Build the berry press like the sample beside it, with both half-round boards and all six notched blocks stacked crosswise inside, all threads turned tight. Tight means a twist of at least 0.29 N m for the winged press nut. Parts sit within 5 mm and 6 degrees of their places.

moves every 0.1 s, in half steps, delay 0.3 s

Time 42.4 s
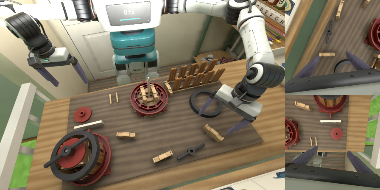C558 R411617342500600500400500491128e354560390 L572641298485598487429499571116e587566381

L498508498
hold
hold
hold
L496512498
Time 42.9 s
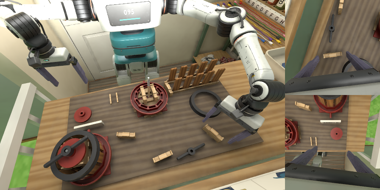C558 R411617342500600500400500491128e354560390 L576650294485598487435500576116e582574377

L494526497
L496540498500502500500
L500544498
L500540500
L500526500500500500460
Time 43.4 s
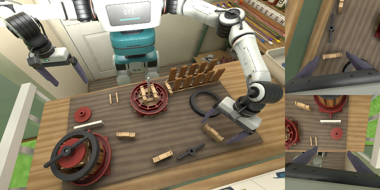C558 R411617342500600500400500491128e354560390 L575653294485598487435500576116e582575376

L500512500500500500460
L500504500500500500460
hold
L500500500500500500460
L500500502500500500490
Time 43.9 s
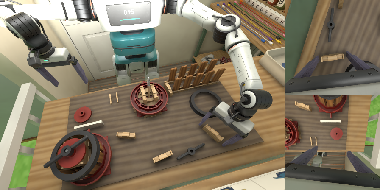C558 R411617342500600500400500491128e354560390 L575661293485598487436500577116e580580375

L500498502500500500490
L500482500500500500490
L496464502500498500500
L481446510500490500500
L461436522500482500500e531438528
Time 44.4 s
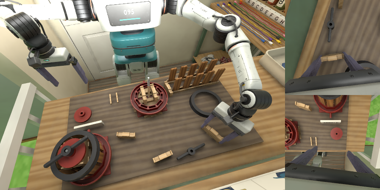C558 R411617342500600500400500491128e354560390 L575661294485598487436500577087e581580375

L435440537500472502500e536434536
L414450553500464502500
L401454559500458500500
L394454563502454502500
L390452562502454502500
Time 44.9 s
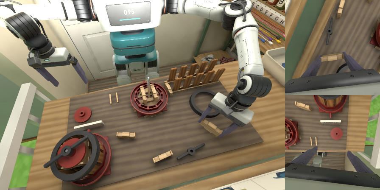C558 R411617342500600500400500491128e354560390 L567648298487598485426501567087e587567381

L392454564502454502500
L392452564502454502500e458438495
L394452563502454502500e445436492
L396454563502454500500
L399458561502454500500
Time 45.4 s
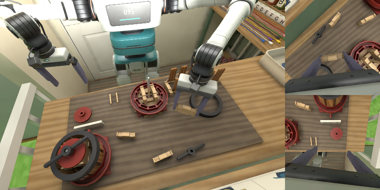C558 R411617342500600500400500491128e354560390 L539635314494598480405501531087e587552386

L412478553502460502500
L425506544502466502500
L446536532502476502500
L466554520500486502500
L485546510500492502500
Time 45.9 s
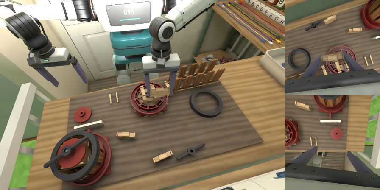C558 R411617342500600500400500491128e354560390 L511624330503598480401501490087e570536383

L496526504
L500510500
hold
hold
hold
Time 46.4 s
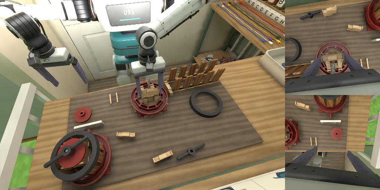C558 R411617342500600500400500491128e354560390 L503634335505598481403500476087e561537379

L500502500
L500504502500502498500
L500508502e492496499
L500514500
L500518500
L500518500
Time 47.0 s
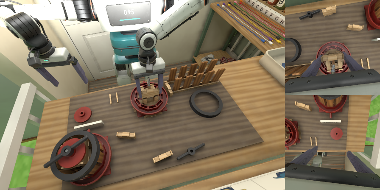C558 R411617342500600500400500491128e354560390 L503635336505598481403501478087e561538379

hold
L502502500
hold
hold
L500502500500500500518
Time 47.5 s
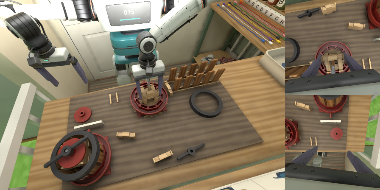C558 R411617342500600500400500491128e354560390 L503638336505598481403500478087e560538378

hold
hold
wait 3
L500492500
L500476498
L503458488500498500500
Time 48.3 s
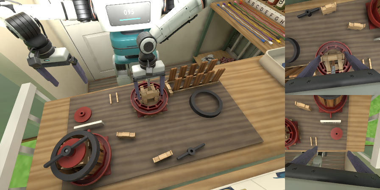C558 R411617342500600500400500491128e354560390 L503639336505598481403500478105e560539378

L505444470498498500500
L508452449494496497500
L510474427490496497500
L515500405488494497506
L521518388486492496500
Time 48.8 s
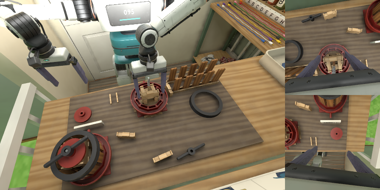C558 R411617342500600500400500491128e354560390 L504629331505598479403500476105e561536379

L519530379484492496510e463538468
L520532377482494496500e457544467
L520530375482494496500e455552467
L522530376482492496500
L521532382483492494500e449578468
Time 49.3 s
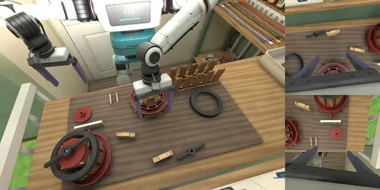C558 R411617342500600500400500491128e354560390 L509631303510595469405501470115e555543373

L518534393485494494500e447590472
L513542417488496497500
L508556447490498497500
L503552470
L501534488
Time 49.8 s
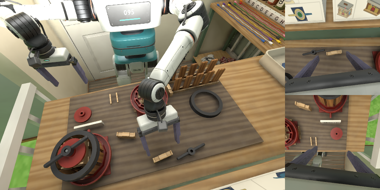C558 R411617342500600500400500491128e354561390 L515640272517589458407501464115e541562365

L500514496
hold
hold
hold
hold
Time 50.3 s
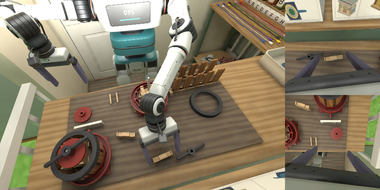C558 R411617342500600500400500491128e354560390 L516649267518588456407501463115e535574363

L498518500500498500500
L496534500500498502500
L496540502
L498532500500500500460
L500518500500500500460
L500506500500500500460
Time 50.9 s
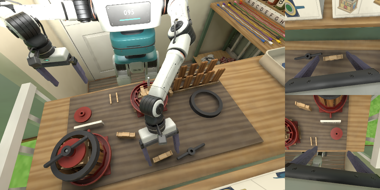C558 R411617342500600500400500491128e354561390 L515653267518588456407500463115e534577363

hold
hold
L500500500500500500460
L500500500500500500490
L500500500500500500490
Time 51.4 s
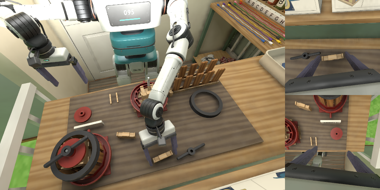C558 R411617342500600500400500491128e354560390 L515658267518588456407500463094e533580363

L500498500500500500490
L500484500
L500466502
L496448518
L492436539500502500500
L491432563500504500500
L487434583500504500500
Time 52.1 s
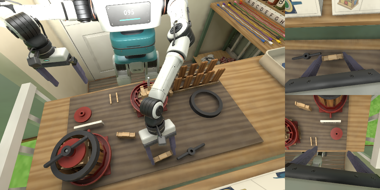C558 R411617342500600500400500491128e354561390 L515654267518588456407500463087e534577363

L484432593502504500500
L483430597504504500500e540410539
L483428599502504500500
L483428601502504500500
L483428601502506498500
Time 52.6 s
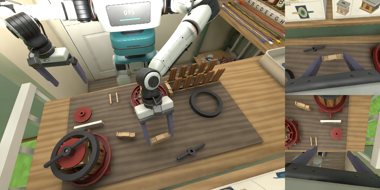C558 R411617342500600500400500491128e354561390 L511636285516587454406499466087e549553368

L483428601
L483428601502504500500
L483428599504506500500
L483432595e516452552
L484438593502504500500e510456551
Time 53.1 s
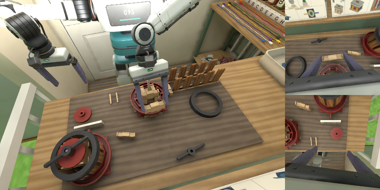C558 R411617342500600500400500491128e354560390 L507616312515587453405500470087e557532381

L484462589
L485494583502504500500
L487532565
L489562547502502500500
L493588525
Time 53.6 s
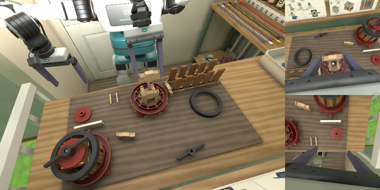C558 R411617342500600500400500491128e354560390 L502600338512587453403499474087e562520395

L499606508e464520462
L500600502
L500578502500502500500
L498550502
L500526500
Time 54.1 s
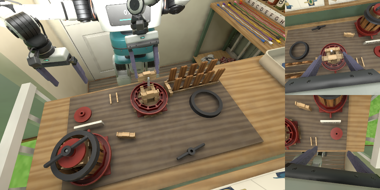C558 R411617342500600500400500491128e354560390 L500618348512588453403500476087e556521391

hold
L500502500
hold
hold
L502500500
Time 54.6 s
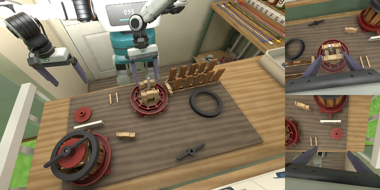C558 R411617342500600500400500491128e354560390 L500631348511588453403500476087e552526385

L502502500
L502508500
L500514500
L500516500
L500516500
L500512500
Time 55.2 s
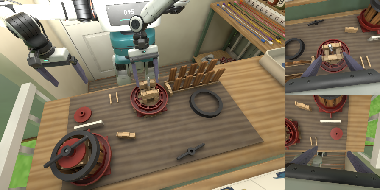C558 R411617342500600500400500491128e354560390 L500632348511588453403500476087e552526385

hold
hold
L500500500502500500518
hold
hold
hold
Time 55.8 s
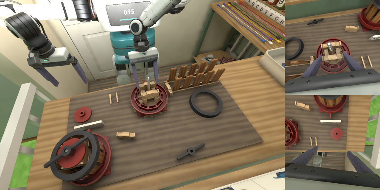C558 R411617342500600500400500491128e354560390 L500635348511588453403500477087e550528383

hold
hold
L500492500
L502476500
L508458501502510500500e535480528
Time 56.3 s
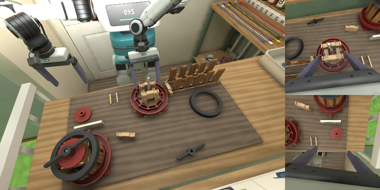C558 R411617342500600500400500491128e354560390 L500635349511588454403500477105e551528383

L521446506508526501500
L537450510514544502484
L549470513518558500500
L557486514521566496460
L561492517523570493460
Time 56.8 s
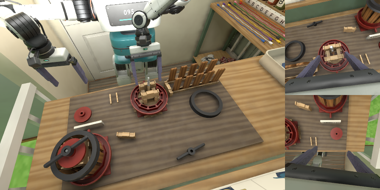C558 R411617342500600500400500491128e354560390 L502626349507589455401500486105e560525389

L564494517523572491460
L566494517519574488463
L568494518518574486469e542534525
L570492518516574482500
L569498516514570479500
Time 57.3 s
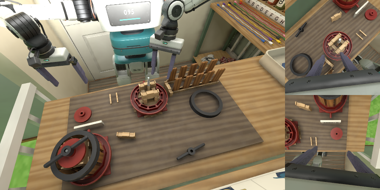C558 R411617342500600500400500491128e354560390 L517621354488596476411500545065e592538401

L563510513510564481500
L553530510508552485500
L540552506504538486500
L524554503501524490500
L510534501500512496500
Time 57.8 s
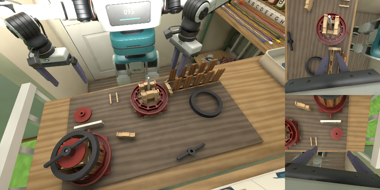C558 R411617342500600500400500491128e354560390 L536621358494600497458500591034e600546405

L502514500e496498498
hold
L500500500
hold
hold
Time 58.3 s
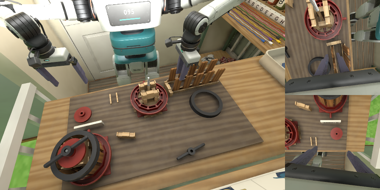C558 R411617342500600500400500491128e354560390 L542631359500600500477500597034e601550404

L498510500
L498520500
L498532500
L500538500
L500532500
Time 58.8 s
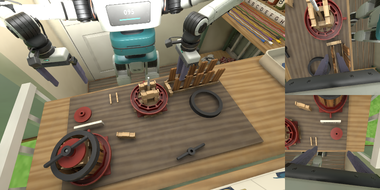C558 R411617342500600500400500491128e354560390 L542632359500600500477500597034e601550404

L500522500500500500466
hold
hold
L500500500
hold
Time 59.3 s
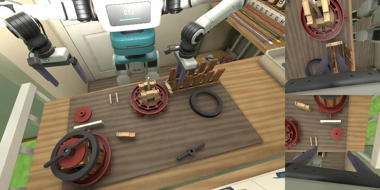C558 R411617342500600500400500491128e354560390 L542640359500600500477500597034e600553402

hold
L500498500
L500484500
L498466500500498500500
L492444497500494500500
L482426496500490500500e485464504
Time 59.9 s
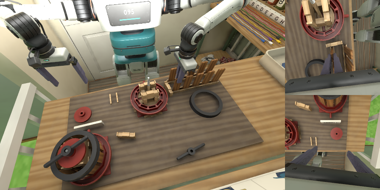C558 R411617342500600500400500491128e354560390 L542640359500600500477500597010e600553401

L458414495500476500500e469448492
L436408493500462500500e452440481
L426406494500456500500e442436479
L424410500500456500500e438438483
L425430502500458500500e437448485
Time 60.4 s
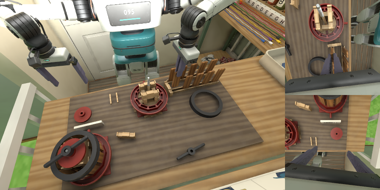C558 R411617342500600500400500491128e354560390 L537624359500600500467500594010e597545402

L425452502500456502500e437456485
L410474496500446502500e422458477
L393490488500436502500e401458471
L386498473500432500500
L394500460500432500500
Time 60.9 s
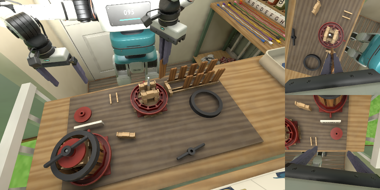C558 R411617342500600500400500491128e354560390 L516603358501600500431500573010e580530397

L417514452498442502500
L441530451498458502500
L466556462498474502500
L483578476498486502500
L495582489500494502500
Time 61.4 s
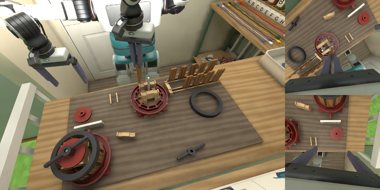C558 R411617342500600500400500491128e354560390 L489602350501600501402501521010e552523388

L500568498e492518485
L502544500e493508493
L502522500e496504496
Le500502498
hold
